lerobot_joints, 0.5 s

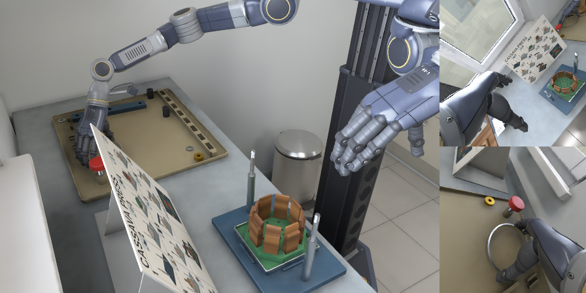R joints 50 72 -93 43 113 -52 -61, 619 -363 30, 0 0 -100, 76 65 0, 96, tips 17 -18 119, 21 110 121, 4 109 124, -13 105 122, -28 102 103. L joints 72 87 -42 88 94 -102 -12, 447 372 392, 0 0 -100, -88 48 0, 96, tips 15 12 123, 21 -106 124, 4 -106 125, -13 -107 122, -28 -104 102. Torso joints 605. Base. Camera 887 595 725, -48 -65 -59, -80 59 -1
{"right_j1.pos": 50.1, "right_j2.pos": 71.9, "right_j3.pos": -92.7, "right_j4.pos": 43.1, "right_j5.pos": 112.6, "right_j6.pos": -52.2, "right_j7.pos": -61.2, "right_grip.pos": 100, "right_thumb_x.pos": 16.9, "right_thumb_y.pos": -18.3, "right_thumb_z.pos": 119.3, "right_index_x.pos": 21.3, "right_index_y.pos": 110.3, "right_index_z.pos": 121.5, "right_middle_x.pos": 3.6, "right_middle_y.pos": 108.5, "right_middle_z.pos": 124.1, "right_ring_x.pos": -12.9, "right_ring_y.pos": 104.5, "right_ring_z.pos": 121.8, "right_little_x.pos": -27.7, "right_little_y.pos": 102.4, "right_little_z.pos": 103.3, "left_j1.pos": 72.0, "left_j2.pos": 87.3, "left_j3.pos": -41.7, "left_j4.pos": 87.7, "left_j5.pos": 93.7, "left_j6.pos": -102.1, "left_j7.pos": -11.7, "left_grip.pos": 100, "left_thumb_x.pos": 15.0, "left_thumb_y.pos": 12.0, "left_thumb_z.pos": 123.1, "left_index_x.pos": 21.1, "left_index_y.pos": -105.7, "left_index_z.pos": 124.2, "left_middle_x.pos": 4.0, "left_middle_y.pos": -106.2, "left_middle_z.pos": 125.3, "left_ring_x.pos": -12.5, "left_ring_y.pos": -106.9, "left_ring_z.pos": 121.5, "left_little_x.pos": -28.1, "left_little_y.pos": -104.4, "left_little_z.pos": 102.2, "t1.pos": 604.6, "forward.pos": 0.0, "left.pos": 0.0, "turn_left.pos": 0.0}

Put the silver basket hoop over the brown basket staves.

{"right_j1.pos": 54.2, "right_j2.pos": 86.3, "right_j3.pos": -91.0, "right_j4.pos": 53.3, "right_j5.pos": 115.0, "right_j6.pos": -60.2, "right_j7.pos": -49.5, "right_grip.pos": 100, "right_thumb_x.pos": 13.9, "right_thumb_y.pos": -11.3, "right_thumb_z.pos": 121.3, "right_index_x.pos": 20.7, "right_index_y.pos": 100.6, "right_index_z.pos": 124.9, "right_middle_x.pos": 4.6, "right_middle_y.pos": 99.5, "right_middle_z.pos": 126.1, "right_ring_x.pos": -12.0, "right_ring_y.pos": 100.8, "right_ring_z.pos": 122.4, "right_little_x.pos": -28.0, "right_little_y.pos": 103.3, "right_little_z.pos": 103.2, "left_j1.pos": 72.0, "left_j2.pos": 87.4, "left_j3.pos": -41.6, "left_j4.pos": 87.6, "left_j5.pos": 93.8, "left_j6.pos": -102.2, "left_j7.pos": -11.7, "left_grip.pos": 100, "left_thumb_x.pos": 15.0, "left_thumb_y.pos": 12.0, "left_thumb_z.pos": 123.1, "left_index_x.pos": 21.1, "left_index_y.pos": -105.7, "left_index_z.pos": 124.2, "left_middle_x.pos": 4.0, "left_middle_y.pos": -106.2, "left_middle_z.pos": 125.3, "left_ring_x.pos": -12.5, "left_ring_y.pos": -106.9, "left_ring_z.pos": 121.5, "left_little_x.pos": -28.1, "left_little_y.pos": -104.4, "left_little_z.pos": 102.2, "t1.pos": 603.8, "forward.pos": 0.1, "left.pos": 0.1, "turn_left.pos": 0.0}
